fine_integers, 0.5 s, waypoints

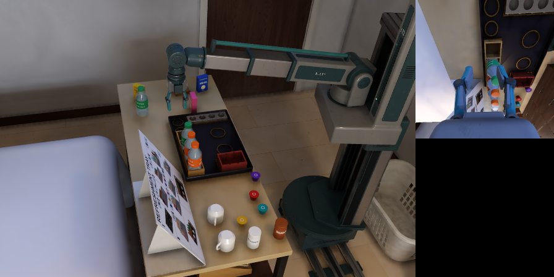R 787 163 207, 0 0 -100, -97 -24 0, 50. Base. Camera 703 1532 1225, -3 -75 -66, -100 0 4
78720,16257,20690,-24739,19356,18,4967,0,0,0

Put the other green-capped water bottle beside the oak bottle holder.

92600,-524,20187,-24746,19350,39,4967,1,-1,0
